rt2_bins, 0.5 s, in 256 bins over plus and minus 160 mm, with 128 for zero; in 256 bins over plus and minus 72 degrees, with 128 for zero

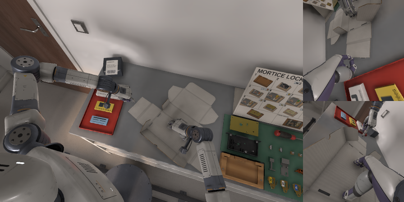R 506 -77 16, 2 2 -100, 3 100 2, 96, tips 16 -7 123, 21 106 124, 4 106 125, -13 107 122, -28 104 102. L 462 294 44, 0 33 -94, -64 72 26, 0, tips 32 -78 95, 29 -110 121, 5 -40 64, -10 -38 59, -22 -37 54. Base. Camera 246 -159 946, 31 31 -90, 65 -76 -4

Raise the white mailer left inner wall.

0 128 128 128 128 128 128 1 128 128 128 128 128 128 128 128 128 128 128 128 128 128 128 127 123 115 128 128 128 255 128 128 128 128 128 128 128 128 128 128 128 128 128 128 128 128 128 128
